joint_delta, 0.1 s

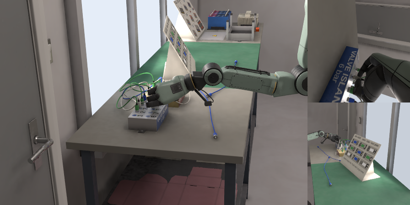R joints -13 -1 103 -5 -33 -65, 674 94 75, 77 -44 -47, 51 86 4, 0, tips 23 42 128, 25 67 131, 8 54 75, -14 51 68. Torso joints 733. Base. Camera 274 1637 673, 23 -91 -35, -97 -23 -4

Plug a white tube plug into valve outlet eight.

R501502493501502499500t504517491i503483490m500500500r500500500 B500500500
